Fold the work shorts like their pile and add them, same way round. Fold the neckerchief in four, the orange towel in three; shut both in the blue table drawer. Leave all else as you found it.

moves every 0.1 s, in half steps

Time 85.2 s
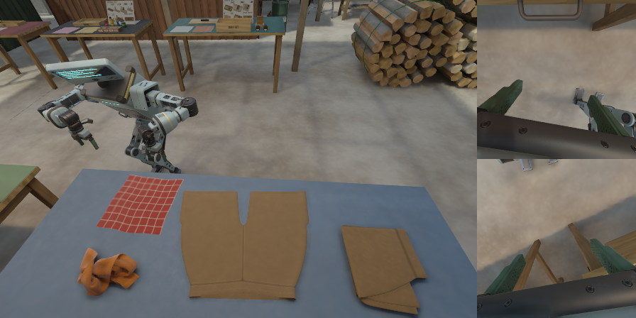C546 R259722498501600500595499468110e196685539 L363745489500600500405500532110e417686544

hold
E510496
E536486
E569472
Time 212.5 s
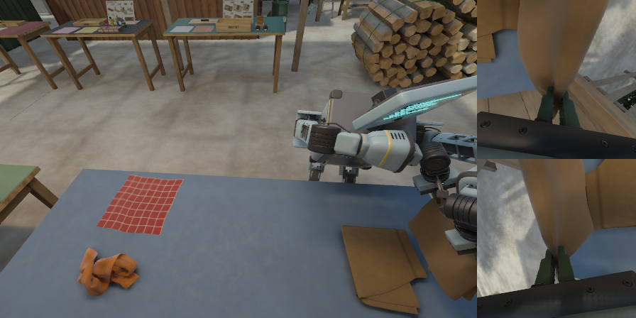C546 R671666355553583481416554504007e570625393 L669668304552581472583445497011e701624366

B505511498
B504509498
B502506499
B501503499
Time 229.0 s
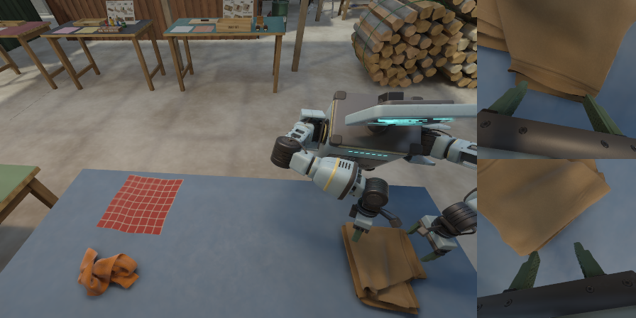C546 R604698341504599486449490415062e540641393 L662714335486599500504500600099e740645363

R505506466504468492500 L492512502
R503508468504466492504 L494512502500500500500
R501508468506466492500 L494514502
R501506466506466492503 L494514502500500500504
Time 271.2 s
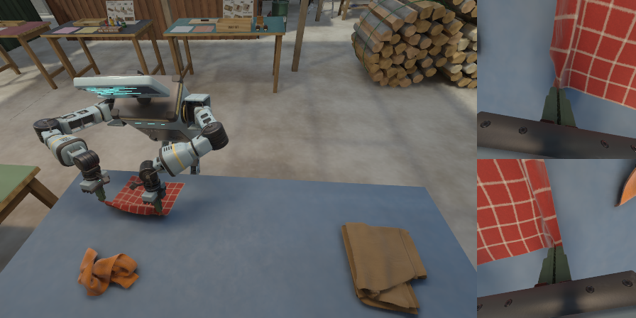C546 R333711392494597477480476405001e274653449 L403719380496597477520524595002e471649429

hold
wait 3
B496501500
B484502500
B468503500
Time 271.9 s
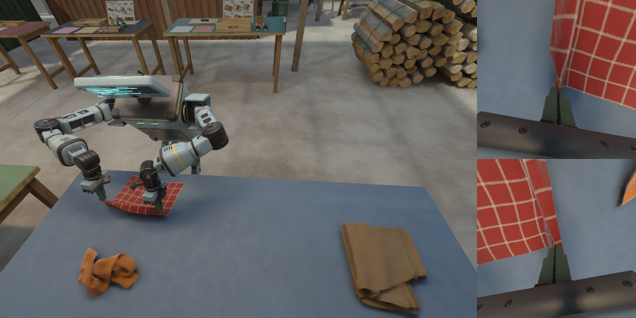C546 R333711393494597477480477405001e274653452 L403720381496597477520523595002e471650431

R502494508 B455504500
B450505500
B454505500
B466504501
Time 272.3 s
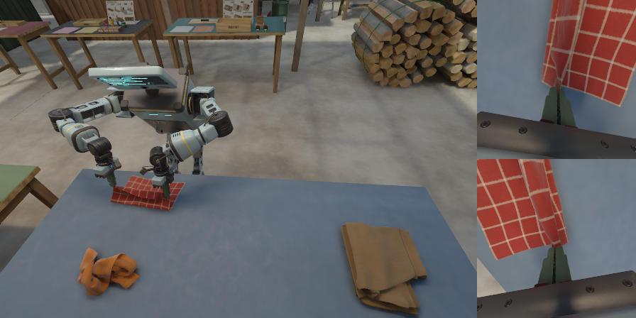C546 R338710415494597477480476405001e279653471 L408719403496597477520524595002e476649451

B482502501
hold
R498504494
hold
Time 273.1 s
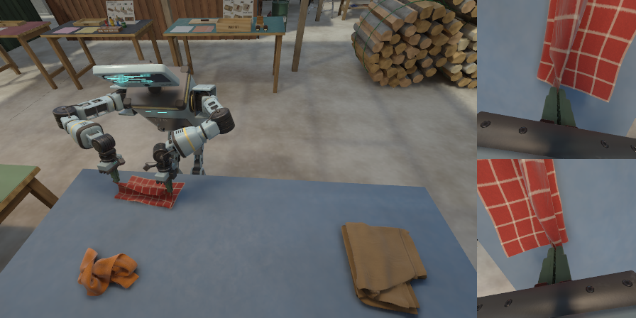C546 R340711419494597477480476405001e280653475 L409719407496597477519523595002e477650456

hold
R502504508494500500500 L502502506494500502500
R502510518488500502500 L504504510488500502500
R502516526482498504500 L506508516482500504500
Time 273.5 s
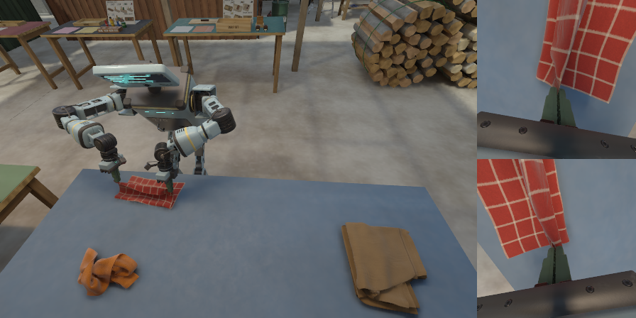C546 R340712421494596473480472406001e279653476 L410720408495596473519528594002e479649456

R504520532478498504500 L506510520478500506500
R507524536476498504500 L508514522476500506500
R507526536476498504500 L508514522476500506500
R506528534476498504500 L506518522476500506500
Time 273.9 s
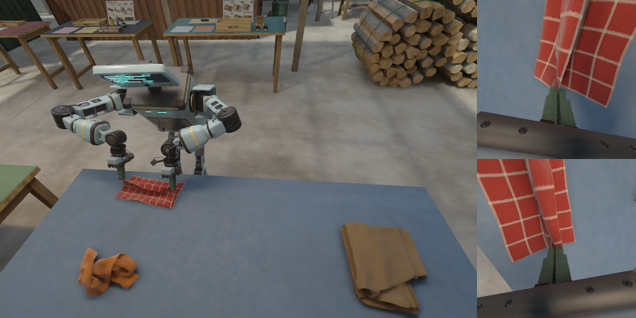C546 R341717428491590456483456412001e275654478 L411722412492590457517544588002e486651459

R504528532476500502500 L506518520476500506500
R504530530478500502500 L506520520476500504500e518518506
R506532530480498504500 L506522520478498504500e510518502
R506532528480498504500 L506526518478498504500e510528500
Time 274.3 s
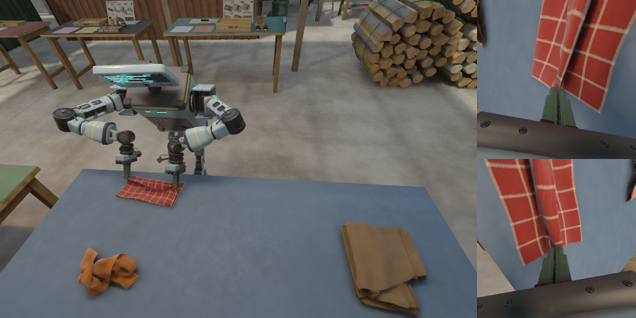C546 R342723435489581442485441421001e276658477 L413727417490581442515559579002e489655461

R506534526480498504500 L506526516480500506500e510532500
R504530522484498502500 L504522514484500504500
R504518514488498502500 L502514510488500502500
R502512508 L500510506
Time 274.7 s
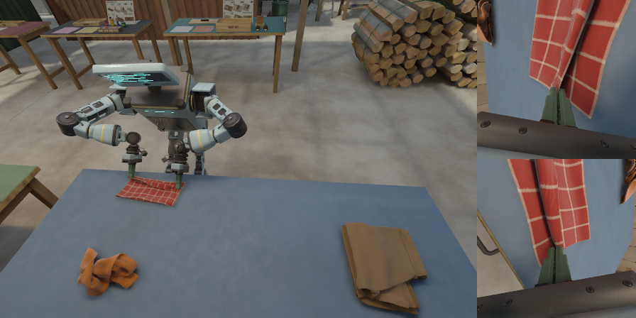C546 R343729439488573432487431428001e278663475 L414732420488573432513569572002e491661461

R502502502498500500500 L500502500498500500500
R500500500
hold
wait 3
R498500498
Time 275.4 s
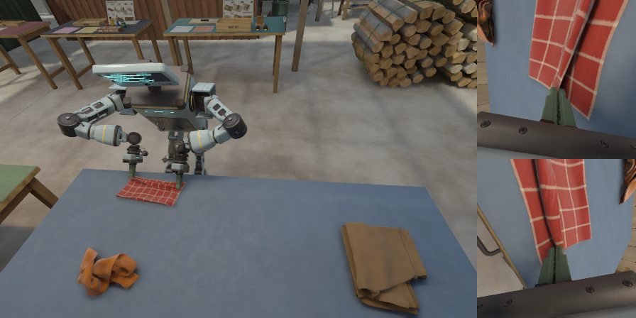C546 R343730440488572432487431429001e278664475 L414732420488572432513569571002e491661461

hold
hold
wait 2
R500500500500500500513 L500500500500500500512
hold
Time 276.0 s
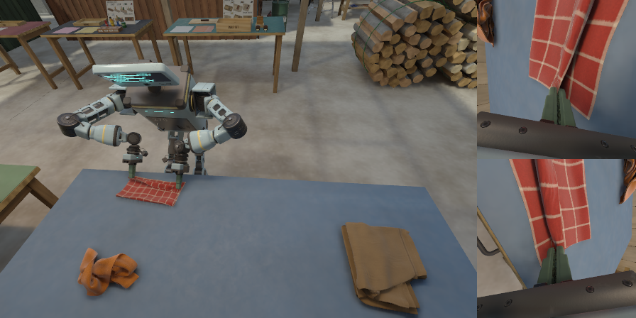C546 R343730439488572432487431429010e278664475 L414732420488572432513569571006e491661461

hold
hold
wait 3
R502500510506500500500 L504500512504498500500
R504498522512500498500 L506500524512498498500
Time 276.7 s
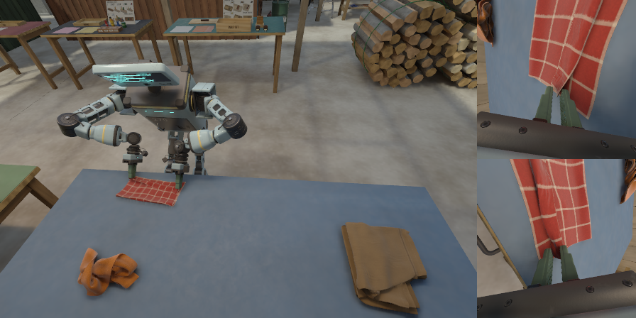C546 R343730440488573433487432428014e278663475 L414732421488573433513568572014e491661461

R506496532518500498500 L509500536520500498500
R507498538524500496500e496482504 L509500542524500496500
R507498536526500496500 L509500542526500494500e502476506
R504494532528500496508 L509496538526500494508e504472506
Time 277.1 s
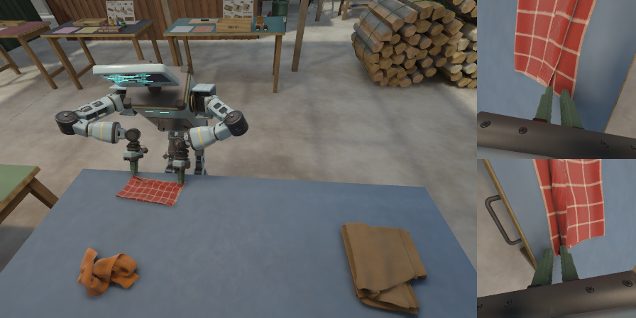C546 R345729448490583446486445418014e277661476 L416732430490583446514555582014e492658462

R498480526524500496500 L512482530524498496500e508470512
R492468520520500498512 L514468522522498496511
R484458516518500498500 L516460516518500496500
R480452510516500498505 L518454508516500496505
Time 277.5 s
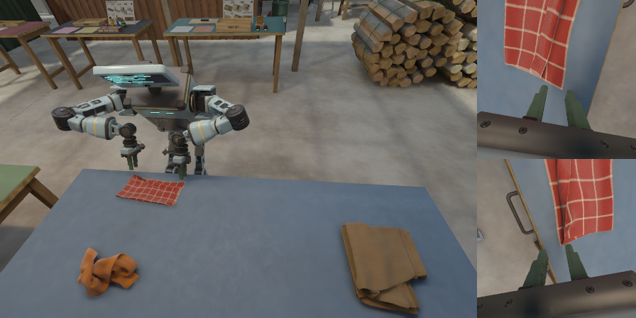C546 R344724452493591458485458411030e273656479 L418727435493591458515542589031e495651465

R476454504514500498500 L518454500514500496500
R472454496514500498504 L518454492514500498504
R470458486512500498500 L518458488512500498500
R470462476510502500503 L518462484512498498503
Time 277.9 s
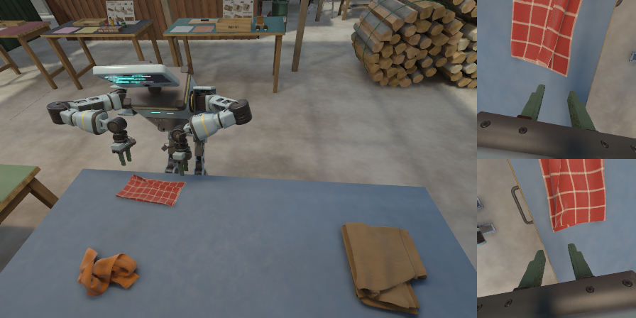C546 R339714453495595468484468407039e266652486 L422716434494595468516532593040e498647469

R470468470510502500500e486482518 L518468480512498498500
R470470466510500498504e490484516 L516472476510500498503
R469476462510500498500e488496512 L514476474508500496500
R471480460508500500500 L512478472508500496503
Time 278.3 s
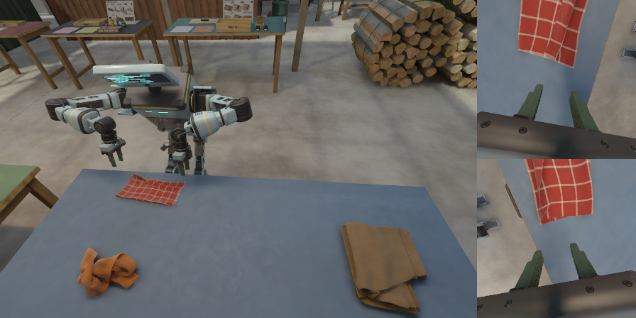C546 R331706445496597477483476404046e263649489 L426709429496597476516524596046e498645470

R471482456508500500500 L512480468508500498500
R473484456508500500504 L512484468508500500500
R478490466506500500500 L508490474506500500500
R484494476 L506494482504500498500
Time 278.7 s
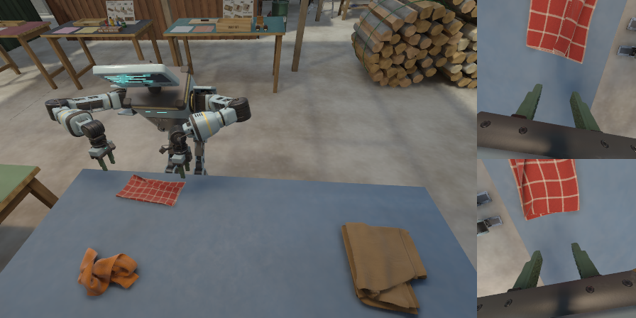C546 R325703436497598482483482403050e264650489 L428705422496598482517518597049e497644469

R492496486500500500500 L502496490
hold
R500500500500500500500
hold
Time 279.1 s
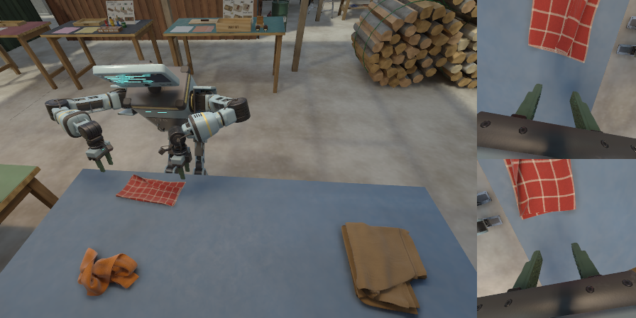C546 R324702435497598483483482403050e264650489 L428705421497598483517518597049e496644469

R502502500500500500497 L500502500
R516502498502500498500 L498506496502500502500
R534504494504500494495 L494510492504500504494
R556510491504500492500 L488518488508500506500e490504490
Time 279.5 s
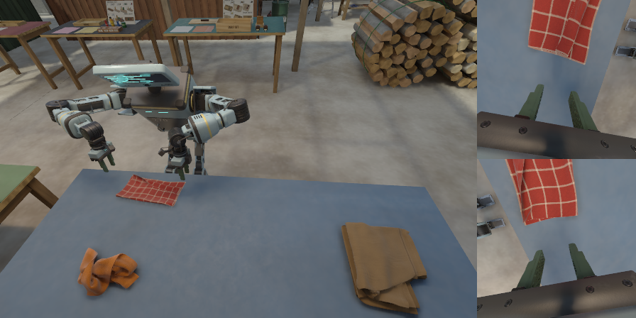C546 R329703434500599484483485403042e266650487 L427706420495599485516516597043e496645468

R570516489506500490494 L482524488510502508493
R576522487508500488500e545508461 L478528486510502508500
R576526487508500488494e545512463 L476530486510502510495
R574528487506500486500e544520465 L476532488512502510500
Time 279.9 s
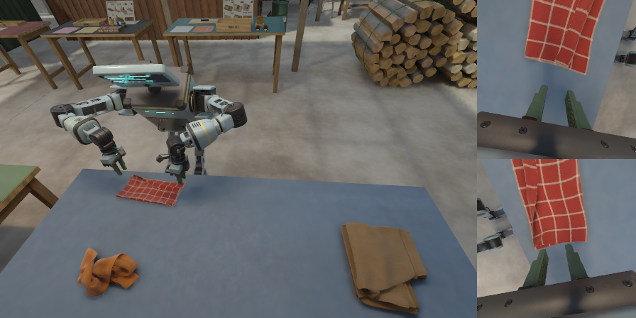C546 R346708431508599490482491402030e275652478 L423713417488599493517509598031e492648464

R572532487506500486495e540524469 L474532488512502510494
R568536487508502486500 L472536490512502510500
R568538487508500486495 L470538490510502510495
R566542487506500488500 L470540490510502508500
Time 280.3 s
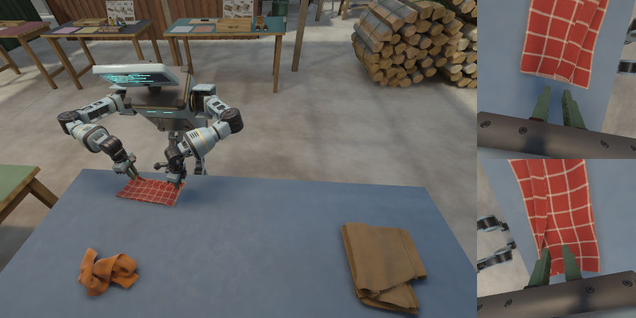C546 R361716428518598495481499402020e285658472 L417721414481598502518502598020e488653460

R562544487504500490497 L468540492508502508497
R556550487502500490500 L466544492506502508500
R550552487500500492500 L466542494504500508500
R538546489500500494500 L472536496502500506500e478516486
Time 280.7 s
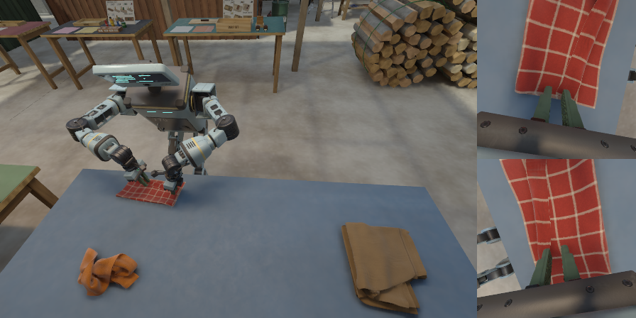C546 R372727425524597497481502402017e294666467 L409730413476597506519498598017e482659456

R526534494500500496500 L480526496502500504500
R514518498 L490512498
hold
hold
hold
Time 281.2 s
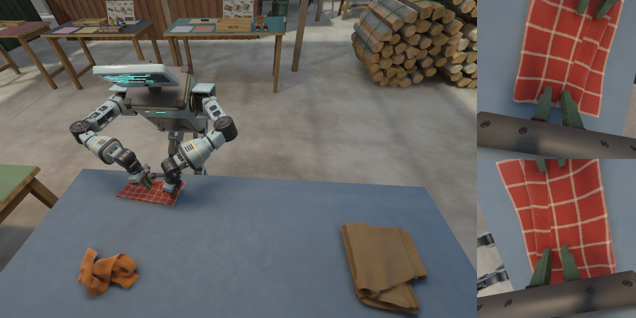C546 R375730424525597497481502402017e296669466 L408732413475596507519498598017e480661455

R498500500
R500502500 L498504500
R500504500 L498506500
R502506500 L498506502
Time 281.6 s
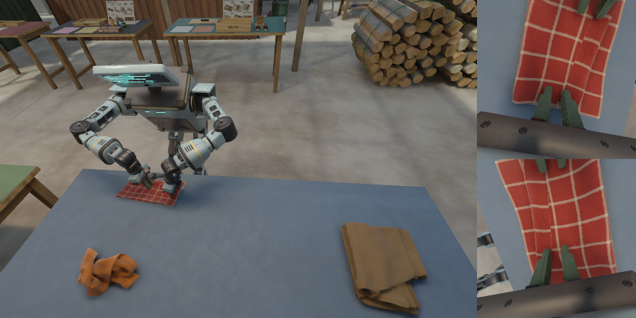C546 R375730425525597497481502402017e296670466 L407733413475596507519498598017e480661455

R502506500 L500504500
R502506500 L498506500
R502506500 L498506500
R502506500 L498506500
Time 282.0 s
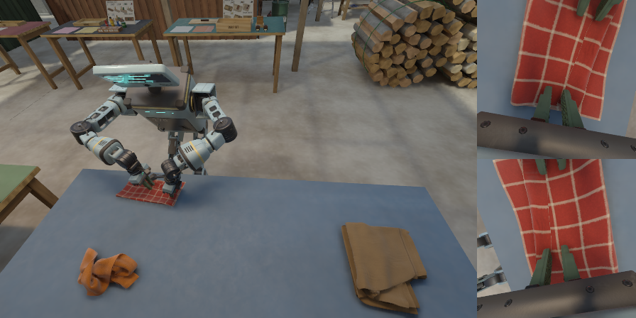C546 R375732424525597497481502402017e297670466 L407734413475596507519498598017e480662454

R502506500 L500506500
R500506500 L498506500500500500497
R500506500
R502506500500500498497
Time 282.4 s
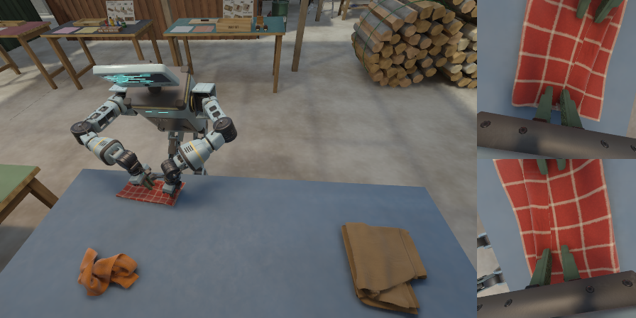C546 R376733424525597497481502402017e297671466 L407734413475596507519498598015e479662454

R502508500
hold
L500508500
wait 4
R500508500502500500500 L500506500
R500506500504500500500 L500506500504502498500
R500506502506498500510 L500506504504502498512
